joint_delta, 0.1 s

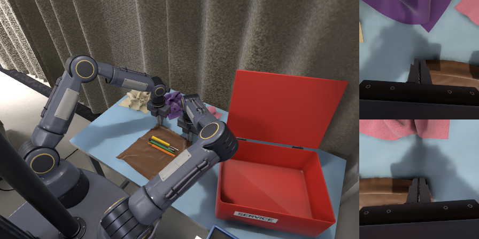R joints 12 58 40 81 -58 69 45, 551 -115 31, 1 0 -100, 1 -100 0, 2. L joints -13 55 5 76 -28 58 34, 559 64 33, 1 0 -100, 1 -100 0, 2. Torso joints 515. Base. Camera -55 -451 868, 58 38 -72, 55 -84 0

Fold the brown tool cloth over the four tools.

R494519493473498504488499 L507524500469502507488499 B500500500
